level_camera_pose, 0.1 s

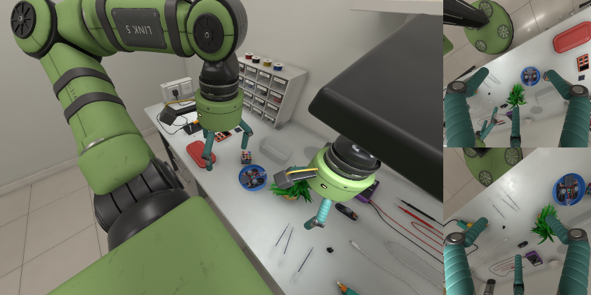R 199 337 145, 0 100 0, -62 0 79, 102. L -4 262 237, 0 100 0, -62 0 79, 102. Camera 583, 0 73 69, 100 0 0
R550584286500600500438500579102 L499565309500600500438500579102

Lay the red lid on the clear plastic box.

L499565309500600500438500579062
